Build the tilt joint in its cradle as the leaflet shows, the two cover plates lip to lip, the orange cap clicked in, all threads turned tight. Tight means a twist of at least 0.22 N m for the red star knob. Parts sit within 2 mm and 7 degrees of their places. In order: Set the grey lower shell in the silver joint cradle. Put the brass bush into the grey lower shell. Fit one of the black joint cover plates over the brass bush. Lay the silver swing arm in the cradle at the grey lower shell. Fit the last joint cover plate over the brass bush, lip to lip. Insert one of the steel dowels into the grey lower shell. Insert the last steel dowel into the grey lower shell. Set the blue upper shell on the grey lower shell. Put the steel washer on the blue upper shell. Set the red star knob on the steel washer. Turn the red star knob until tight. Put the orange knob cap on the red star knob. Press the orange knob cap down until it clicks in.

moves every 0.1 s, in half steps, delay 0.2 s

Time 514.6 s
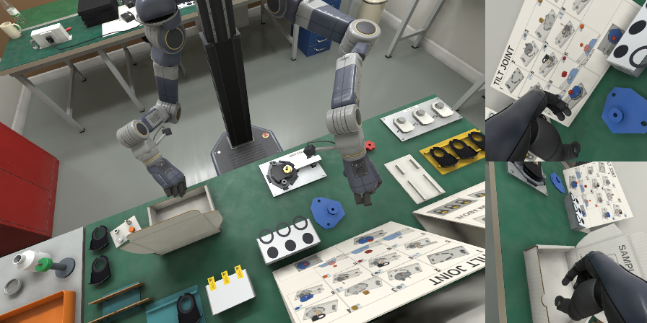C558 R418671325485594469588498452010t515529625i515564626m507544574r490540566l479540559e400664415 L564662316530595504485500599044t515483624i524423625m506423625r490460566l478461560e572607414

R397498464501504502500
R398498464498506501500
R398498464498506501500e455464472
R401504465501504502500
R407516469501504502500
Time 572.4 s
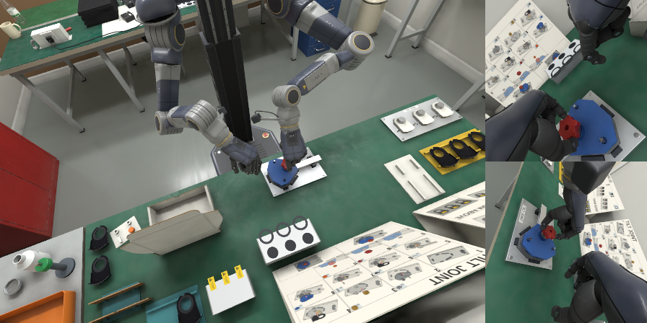C558 R482662338495595470599500483033t515514624i515580625m507544574r490540566l478539560e408656393 L517675350501600500485501599016t515475624i515431625m506455563r490457556l478458551e576622425

Lt500502500i500498500
Lt500503500i500497500
Lt500504500i500496500
Lt500508500i500493500m500501505r500501504l500502504
Lm500502507l500501503
Lm500501508r500501507l501502506
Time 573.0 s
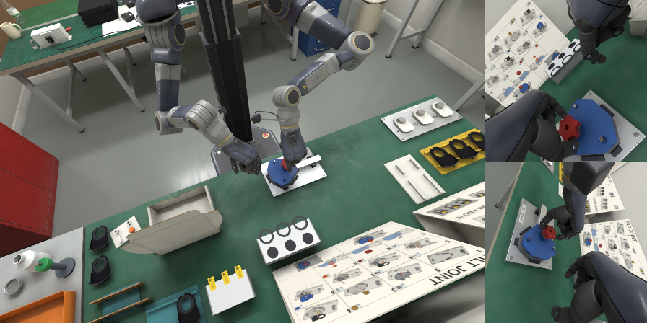C558 R482662338495595470599500483033t515514624i515580625m507544574r490540566l478539560e408656393 L518675350501600500485500599021t515478624i515428625m506455563r490458556l478458551e576622425

Lm500500506l501500503
Lm500499504r500500504l500500503
Lr500500502l500500502
Lm500500501r500500502
Lm500500501
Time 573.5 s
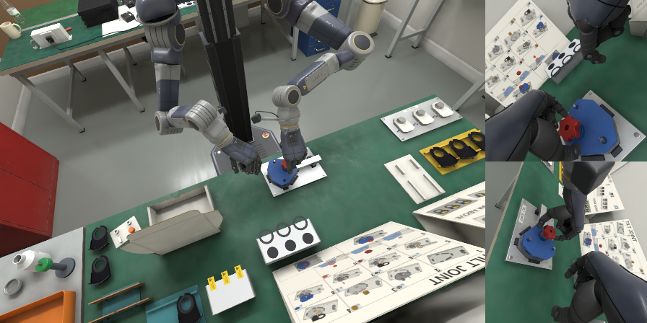C558 R482662338495595470599500483033t515514624i515580625m507544574r490540566l478539560e408656393 L518675350501600500485500599031t515485624i515422625m506457573r490459564l478460557e576622425

Ll500500501
R501498502500498500500 L499494503i500499500
R510500505502492499500 L501474504l501501501
R521502509504486500500 L509450507e512470498
R533502513508478499500 L531438520500500496500
R540502515511470500500 L556438534501500491500
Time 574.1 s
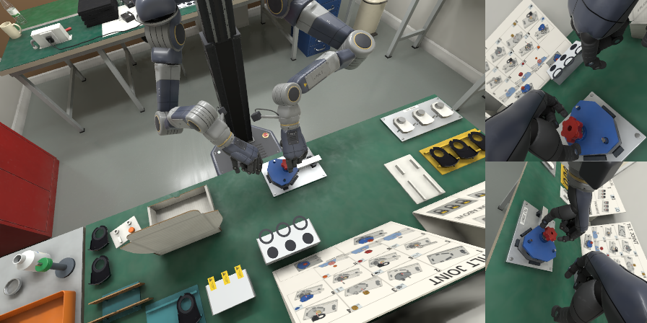C558 R484662338496595470599500487033t515514624i515580625m507544574r490540566l478539560e408656392 L518671351501600500485501599031t515485624i515421625m506456574r490460566l479461559e577621425

R544502515513468499500 L573448545502500489500
R547502516511468500500 L583458550503500486500e546464560
R545504517511468502500 L586464553503500486500e545460567
R545504517511468502500 L587466555503500486500e541464574
R545504517511470502500 L587466555503500486500e534470579
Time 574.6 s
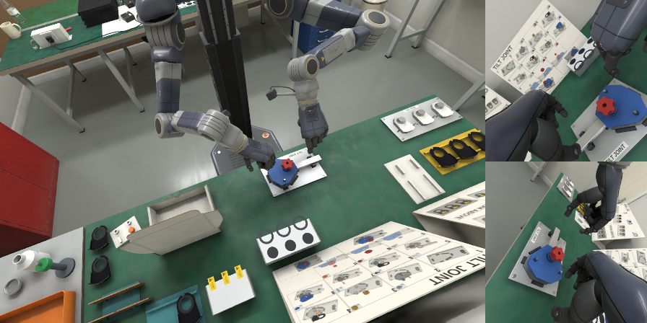C558 R496663342503598480599500515033t515514624i515580625m507544574r490540566l478539560e413650384 L536657361511599501485501599031t515485624i515421625m506456574r490460566l479461560e587612435

R545502517511470502500 L586466553503500486500e529468581
R545502517512468504500 L586466553503500484500
R544504515510468505500 L584466553503500484500
R544504515508468505500 L584468552503500486500
R542506516508470505500 L580470549503500486500e503474580
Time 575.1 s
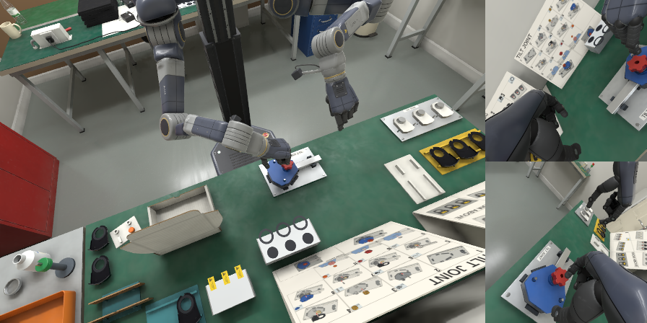C558 R508665347503600493590500544033t515514624i515580625m507544574r490540566l478539560e423642375 L561648375524597503485501599031t515485624i515421625m506456574r490460566l479461560e596603457

R533508513508478503500 L562480539502500489500e500474562
R519510510505486502500 L543490529502500493500
R508508503 L521496516
R500500500500498500500 L506496504501500497500
R496500501
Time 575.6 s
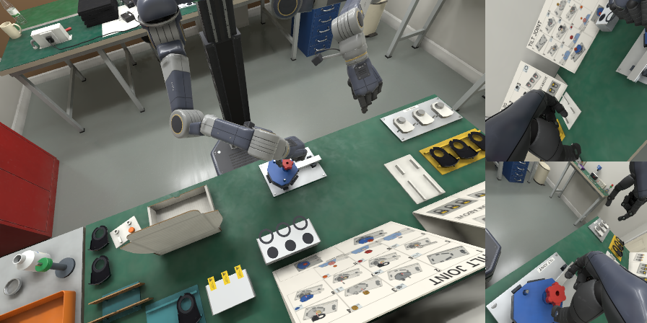C558 R517667351500600500579500562033t515514624i515580625m507544574r490540566l478539560e436635371 L578643386533594505485500599031t515485624i515421625m506456574r490460566l479461560e597597477

hold
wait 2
L496498501
L494498500
hold
hold
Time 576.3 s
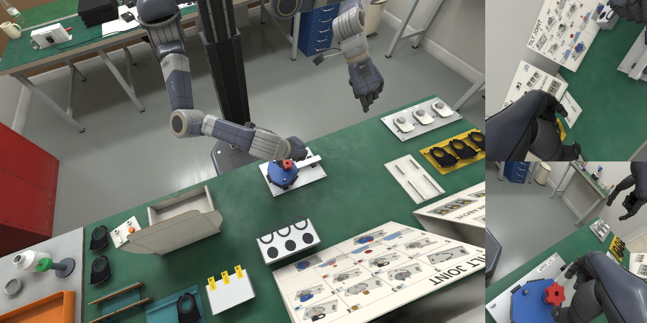C558 R518667351500600500578500562033t515514624i515580625m507544574r490540566l478539560e437635370 L579643386534594505485500599031t515485624i515421625m506456574r490460566l479461560e597597478

hold
R496516500
R496532500499500498500
R496536500
R496528500
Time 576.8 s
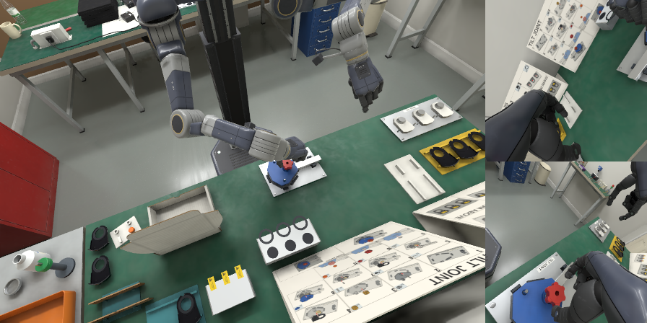C558 R518668350500600500578500562033t515514624i515580625m507544574r490540566l478539560e437635371 L579643386534594505485500599031t515485624i515421625m506456574r490460566l479461560e597597478

R496514501
hold
hold
hold
hold
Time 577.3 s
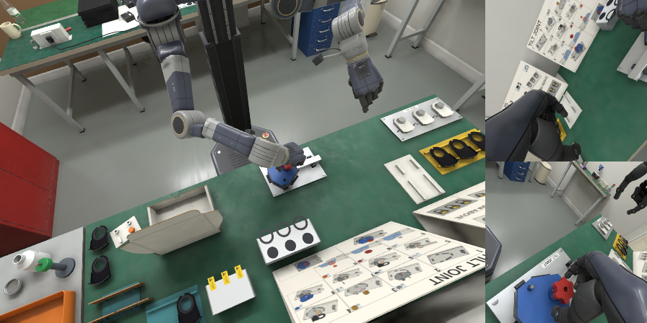C558 R517675350500600500578500562033t515514624i515580625m507544574r490540566l478539560e436638372 L579643386534594505485500599031t515485624i515421625m506456574r490460566l479461560e597597478

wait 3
Rt501506500i500495500
hold
Rt500506500i500495500
Rt500504500i500496500
Rt500504500i500496500
Rt500504500i500496500
Rt500504500i500496500
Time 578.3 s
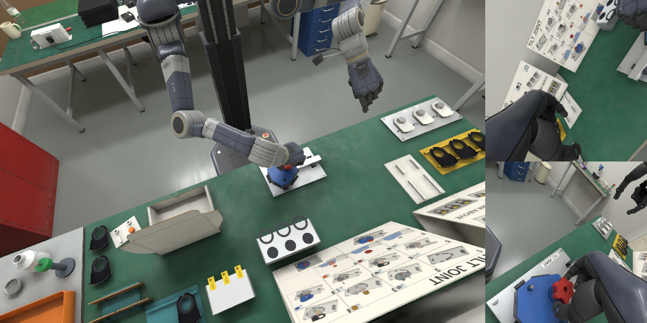C558 R517675350500600499578500562023t515521624i515574625m507544574r490540566l478539560e436638372 L579643386534594505485500599031t515485624i515421625m506456574r490460566l479461560e597597478

Rt500504500i500496500
Rt500503499i500497499
Rt501508498i501492498m500500498r500500498l500500498
Rt501510498i501490498m500500497r500500497l501500497
R496498501m500500497r500500497
Rm500500497r500500497l501501497
Rm500500497r500500497
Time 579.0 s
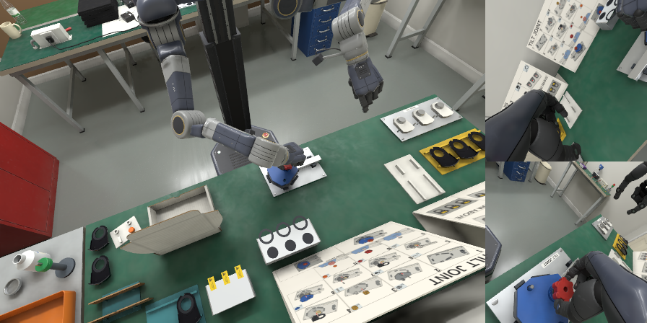C558 R517675350500600499578500562017t515525624i515570625m507544572r490540564l479539558e436638372 L579643386534594505485500599031t515485624i515421625m506456574r490460566l479461560e597597478

Rt501509498i501490498m500500497r500500497l500500498
Rm500500497r500500497l500500498
hold
R498498501502508499500m500500497r500501498l500501498
R498500501502522499500e483508506
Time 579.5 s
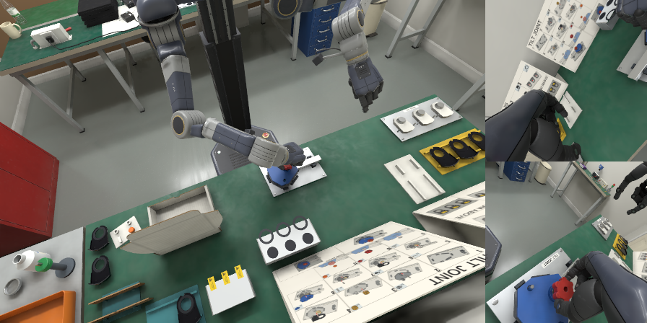C558 R517675350500600499578500562016t515525624i515570625m507544568r490540560l479540554e436638372 L579643386534594505485500599031t515485624i515421625m506456574r490460566l479461560e597597478

R496502501500548500500i501492498m500500497r500501498l500501498
R496502501498580501500
R496502501498600501500i501490498m500501498r499501499l500501499
R496500501500606500500t502511498i502488498
R498500501500606500500t501513497i502486497r499502499
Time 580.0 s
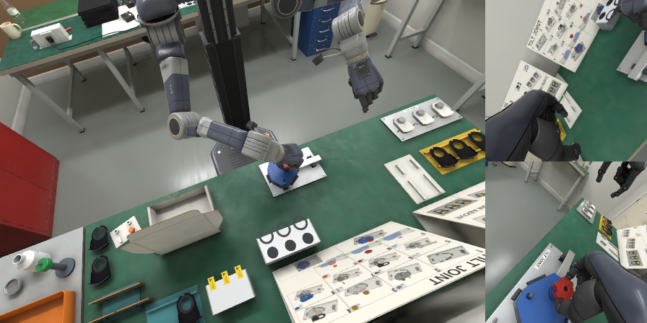C558 R517675350500600500595500531016t515526624i515570625m507544564r491541557l478541551e429644376 L579643386534594505485500599031t515485624i515421625m506456574r490460566l479461560e597597478

R498502501500606500500t501514496i502483496
R498502501500606500500t502516495i502482495
R498500501498606501500t502518495i502480494
R497500499498608501500
R496500500500608500500e568484498
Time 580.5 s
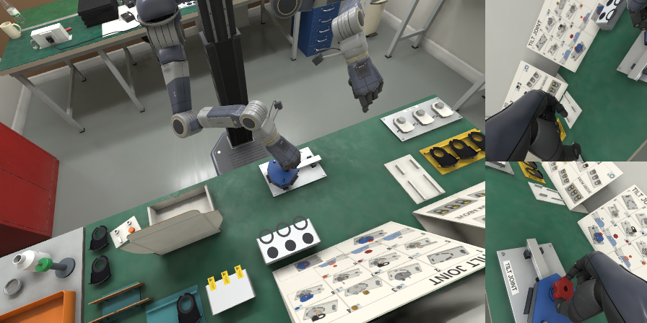C558 R517675350500600500584500445016t515526624i515570625m507545563r490543556l478542551e428655388 L579643386534594505485500599031t515485624i515421625m506456574r490460566l479461560e597597478

R496500500500608500500i503481495
R496500500499606503500t501516496i503483496
R496500500499606503500t500515496i502486496
R496500500500606500500t500513497i502488497
R496498500499592498500t500511498i501490498e582462520
